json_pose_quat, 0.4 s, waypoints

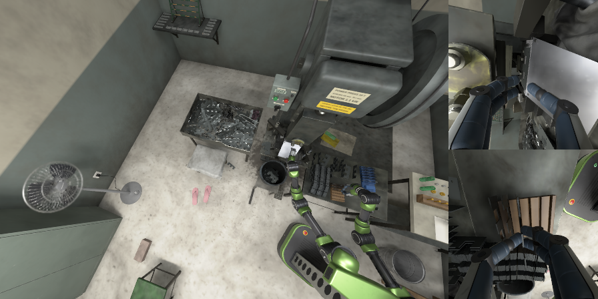R 570 257 800, -7 7 -99, -89 -45 3, 0, tips 0 -8 143, 12 4 146, -12 5 145. L 627 769 822, 91 30 -29, -28 -9 -96, 12, tips 0 15 146, 12 -14 147, -12 -14 147. Base. Camera -38 898 2167, 21 27 -94, 61 -79 -9
{"right": {"position": [0.570, 0.257, 0.800], "rotation": [0.012, -0.849, 0.525, 0.049], "gripper": 0.000, "thumb": [0.000, -0.008, 0.143], "index": [0.012, 0.004, 0.146], "middle": [-0.012, 0.005, 0.145]}, "left": {"position": [0.627, 0.769, 0.822], "rotation": [0.481, -0.652, 0.472, -0.348], "gripper": 0.012, "thumb": [0.000, 0.015, 0.146], "index": [0.012, -0.014, 0.147], "middle": [-0.012, -0.014, 0.147]}, "base": [0.000, 0.000, 0.000]}

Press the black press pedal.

{"right": {"position": [0.559, 0.271, 0.829], "rotation": [0.007, -0.840, 0.536, 0.082], "thumb": [0.000, 0.016, 0.129], "index": [0.012, -0.017, 0.134], "middle": [-0.012, -0.015, 0.135]}, "left": {"position": [0.579, 0.738, 0.817], "rotation": [0.499, -0.641, 0.460, -0.358], "gripper": 0.000, "thumb": [0.000, 0.009, 0.146], "index": [0.012, -0.009, 0.147], "middle": [-0.012, -0.008, 0.147]}}
